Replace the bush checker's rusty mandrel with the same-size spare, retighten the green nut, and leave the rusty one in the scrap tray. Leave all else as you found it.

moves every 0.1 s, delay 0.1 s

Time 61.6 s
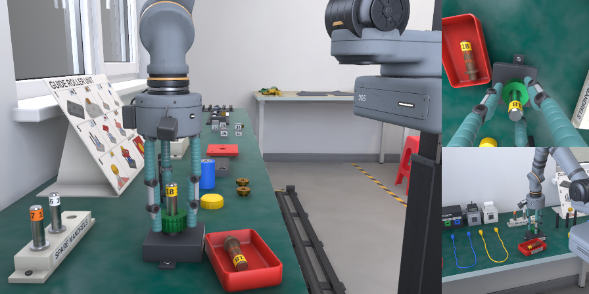C513 R481561399500600499426500433048e507435407

R500500501501556500500
R500500501501556500500
R500500501501556500500
R500500501501556500500
R500500501501552500500
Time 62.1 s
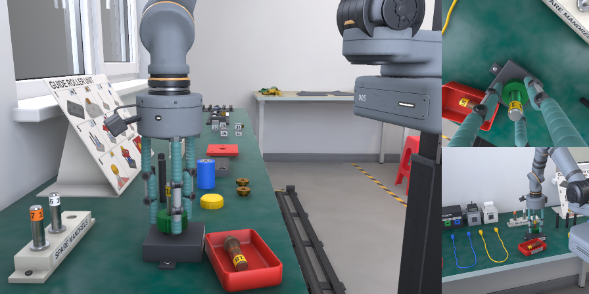C513 R481561399500600499405500531048e509436405

R500500501501532500500
R500500501501512500500
hold
hold
R500500501501499500510
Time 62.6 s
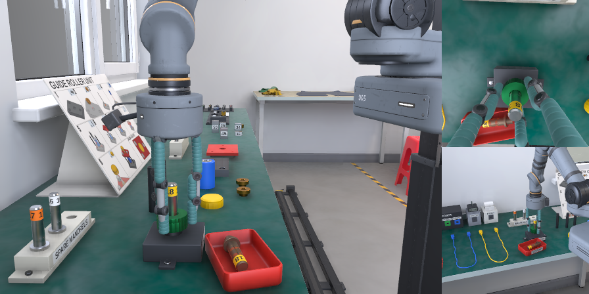C513 R481561399500600500432500573048e511436405

R500500501501499500507
hold
hold
hold
hold
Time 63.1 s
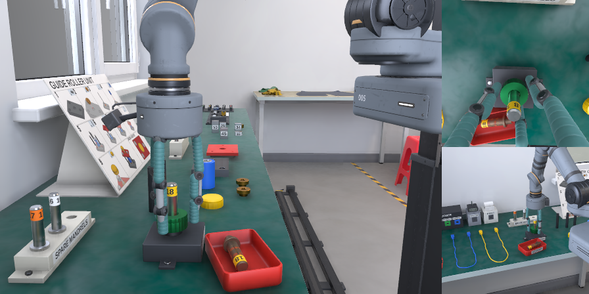C513 R481561399500600500432500573055e511436404

hold
R500500500500477499504
R500500500500454499500
R500500500500445500500
R500500500500444500500
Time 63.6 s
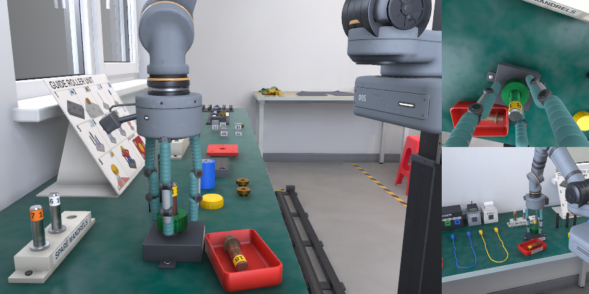C513 R481561399500600501411500546059e510436405

R500500500500444500500
R500500500500445499500
R500500500500445499500
R500500500499444499500
R500500500499444500500
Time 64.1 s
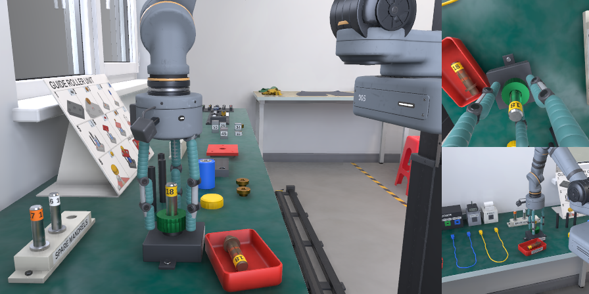C513 R481561399500600501415500447059e508435406

R500500500500445500500
R500500500500445500500
R499500500500444499500
R499500500500444499500
R500500500500445500500
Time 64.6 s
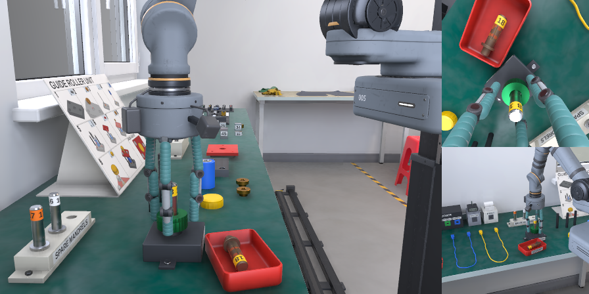C513 R481561399500600500504500400059e507435408

R501500500500445500500
R500500500500444499500
R499500500500444499500
R499500500500445500500
R500500500500445500500
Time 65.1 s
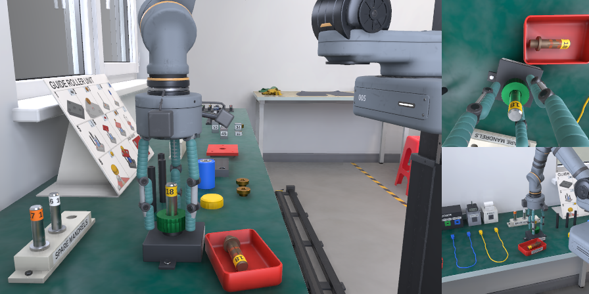C513 R481561399500600500588500453059e506435409

R501500500500444500500
R500500500500444499500
R500500500500448499479
R500500500500467500500
R500500500500488500500
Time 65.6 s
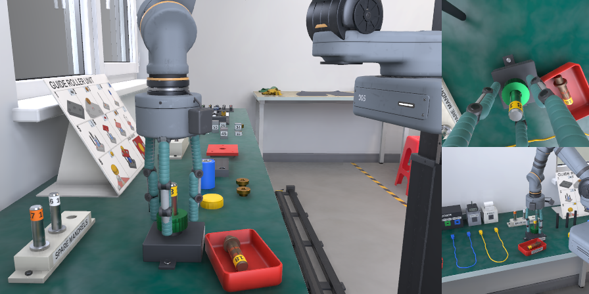C513 R481561399500600500586500551057e506435411

R500500500500498500500
R499500500500504500500
R499500500500523500500
R499500500500544500500
R500500500500555500500
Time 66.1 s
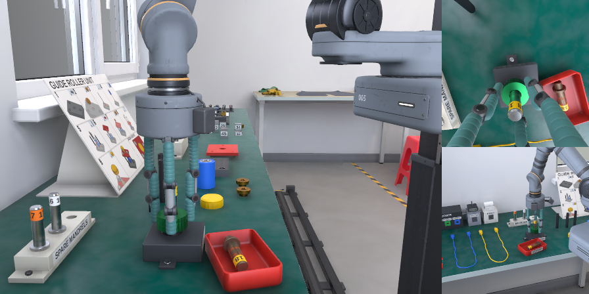C513 R482561399500600500587500548048e506435411

R500500500500556501500
R500500501500556501500
R500500501500556501500
R500500501500556501500
R500500501500556501500
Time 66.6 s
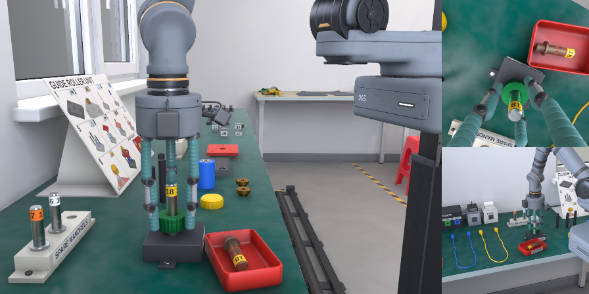C513 R481561399500600500586500449048e506435410

R500501501500555501500
R500501501500555501500
R500501501500556501500
R500501501501556501500
R500501501501556501500
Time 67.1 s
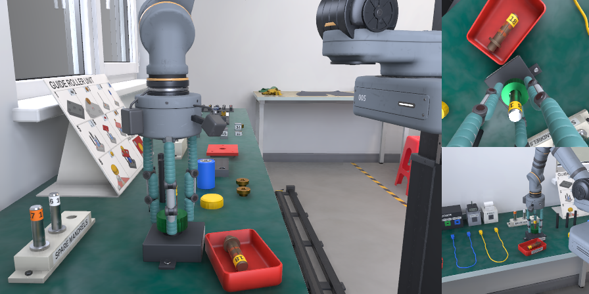C513 R481561399500600500500500400048e506435408

R501501501501556501500
R501501501501556500500
R501501501501555500500
R501501501501555500500
R501501501501556500500
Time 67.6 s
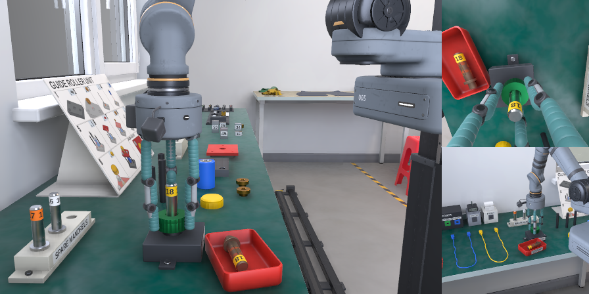C513 R481561399500600499413500450048e507435407

R501501501501556500500
R501501501501556500500
R501501501501556500500
R501501501501552500500
R501501501501533500500
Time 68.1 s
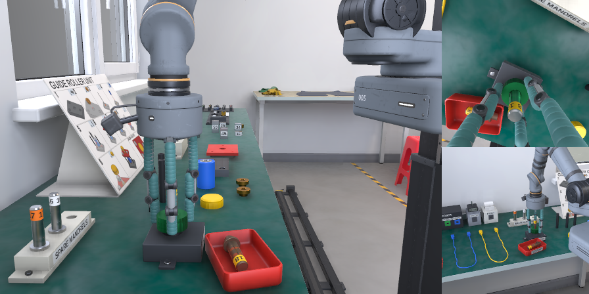C513 R481562399500600499413500550048e509436405

hold
hold
hold
R500500500500500500500
hold
hold
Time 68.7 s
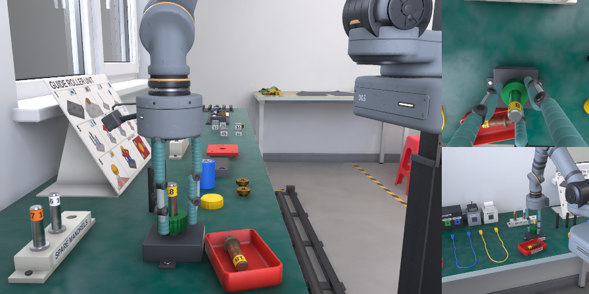C513 R481562399500600500432500573048e510436405

hold
R500500500500499500510
R500500500500499500507
R500500500500500500500
hold
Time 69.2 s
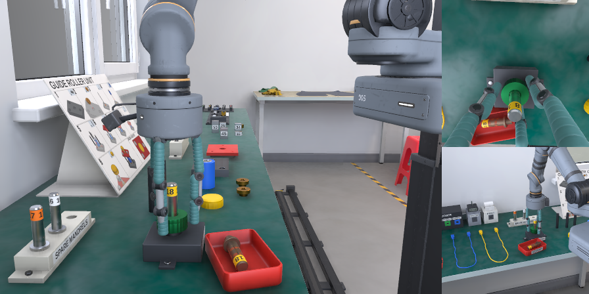C513 R481562399500600500431500573055e510436405

hold
hold
R500500500501478500504
R500500500501456500500
R500500500500448500500
R500500501500449499500
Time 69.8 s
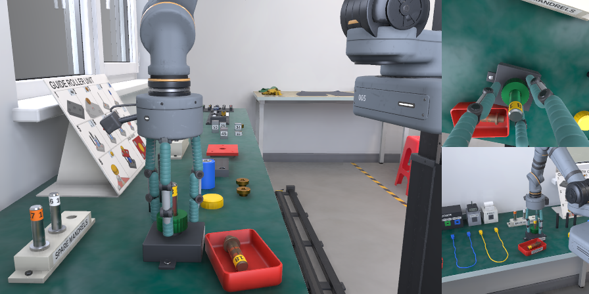C513 R481562399500600501412500548059e510436405

R500500501500449499500
R500500500500449500500
R500500499499448500500
R500500499500448500500
R500500500500449499500
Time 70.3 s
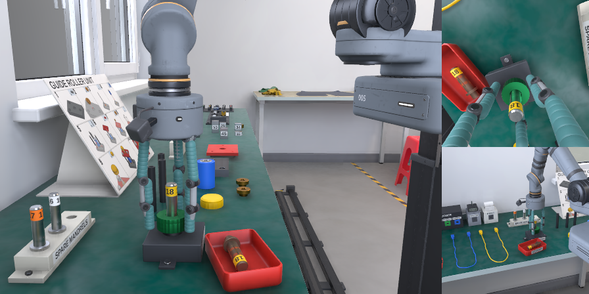C513 R481562399500600500411500455059e508435406

R500500500500449499500
R499500500500448500500
R500500500500448500500
R500500500500449499500
R500500500500449499500
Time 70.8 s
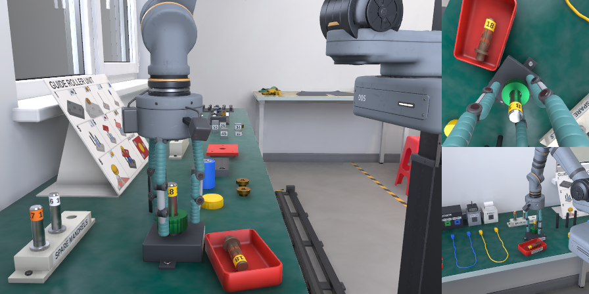C513 R481562399500600501487500401059e507435407

R500500500500448500500
R500500500500448500500
R500500500500448499500
R499500500500449499500
R499500500500449500500
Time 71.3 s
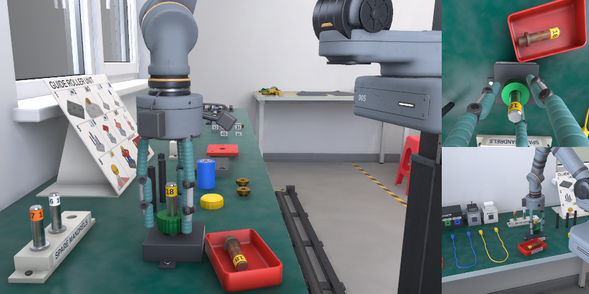C513 R482561399500600501574501433059e506435409

R500500500500448500500
R501500500500448499500
R500500500500449499500
R500500500500449500500
R500500500500452500479
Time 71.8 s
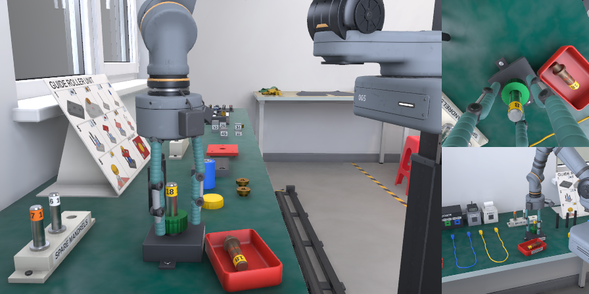C513 R481561399500600500597500523059e506435411

R500500500500469500500
R499500500500488500500
hold
hold
hold
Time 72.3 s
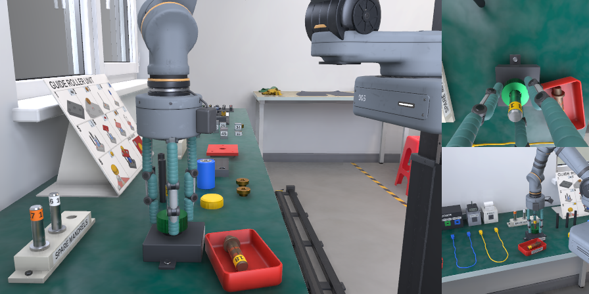C513 R482562399500600500576500565049e506435412

hold
hold
R499500500500522500500
R499500500500544500500
R499500500500552500500
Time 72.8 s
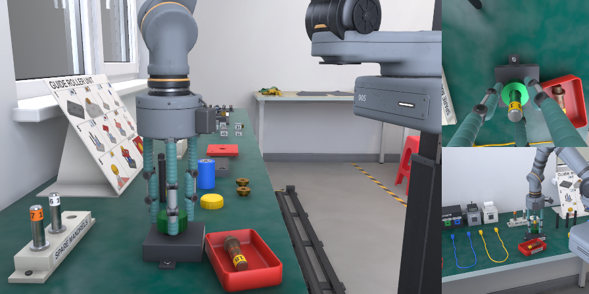C513 R482562399500600500583500555048e506436411

R499500500500552500500
R500500500500553501500
R500501500500553501500
R500501500500552501500
R500501501500552501500
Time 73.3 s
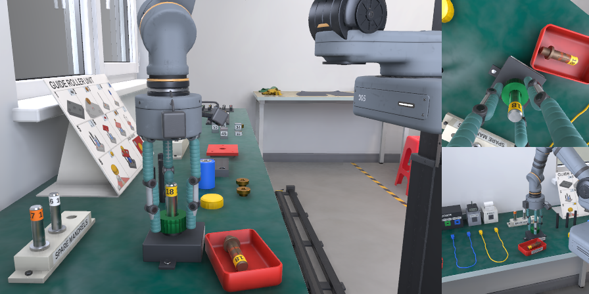C513 R482562399500600500592500461048e506435410

R500501501500552501500
R500501501500553501500
R500501501500553501500
R500501501500552501500
R500501501501552501500
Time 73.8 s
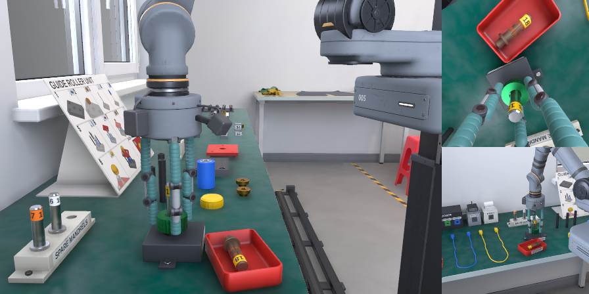C513 R481562399501600500519500402048e506435409

R500501501501552501500
R500501501501552501500
R500501501501552501500
R500501501501552501500
R501501501501552500500
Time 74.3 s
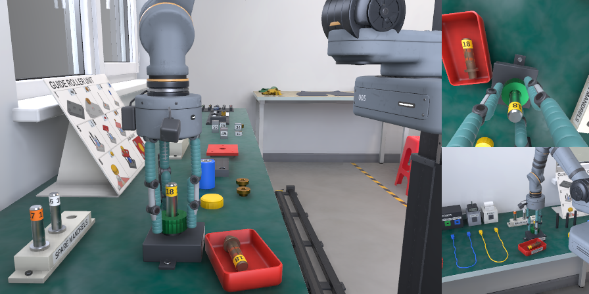C513 R481562399500600499430500429048e507435407

R501501501501552500500
R501501501501551500500
R501501501501544500500
R501501501501536500500
R501501501501529500500
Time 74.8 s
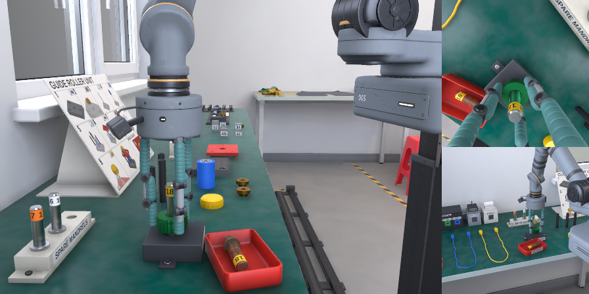C513 R481562399500600499401500514048e508436406

R501501501501523500500
R501501501501518500500
R501501501501515500500
R501501501501513500500
R501501501501511500500
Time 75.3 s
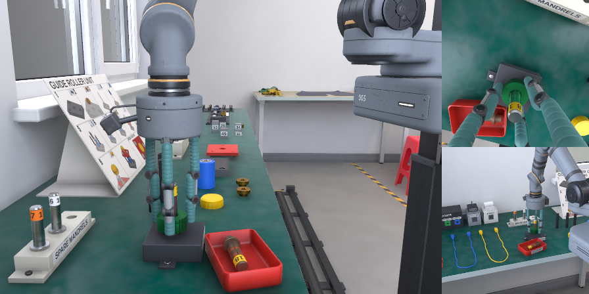C513 R481562399500600499415500552048e509436405

hold
hold
hold
R500500500500500500500
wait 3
R500500500500500500514
hold
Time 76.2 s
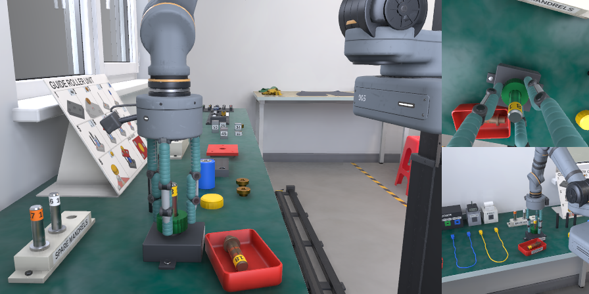C513 R481562399499600500419500558048e509436405

hold
hold
hold
hold
R500495500500501500518
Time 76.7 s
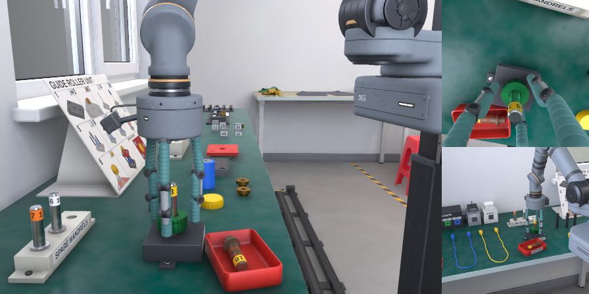C513 R481562399500600500419500559062e509436405

R500484500501503500500
R501471501
R501460501
R500453501
R500452500
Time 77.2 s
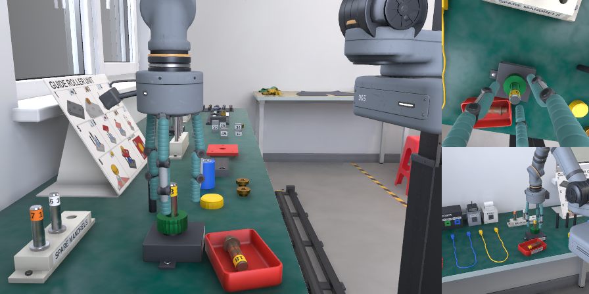C513 R481550399499600500421499561062e516429406

R500456500500500499500
R500466500
R500477500
R499489500
hold
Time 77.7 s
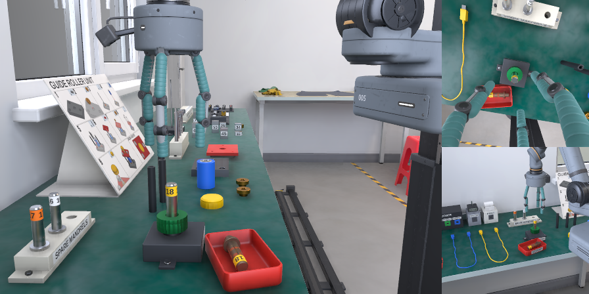C513 R482530399499600500421500561080e527419409

hold
hold
hold
hold
hold
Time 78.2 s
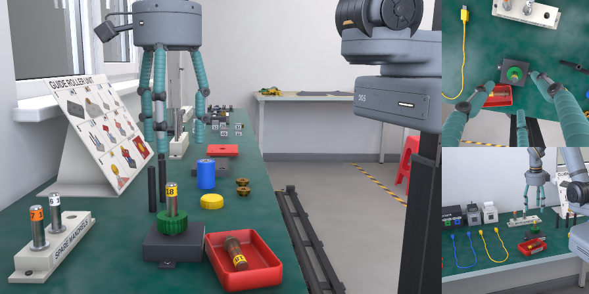C513 R481529399500600500420500561080e527419409

hold
hold
hold
hold
hold
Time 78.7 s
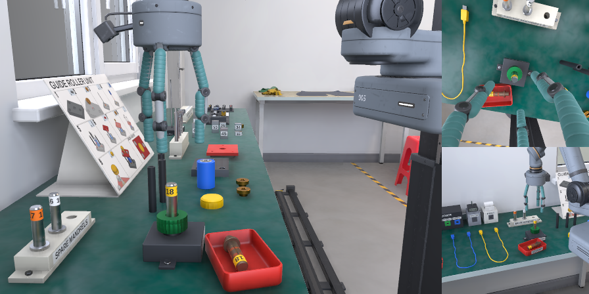C513 R481529399500600500420500561080e527419409

done
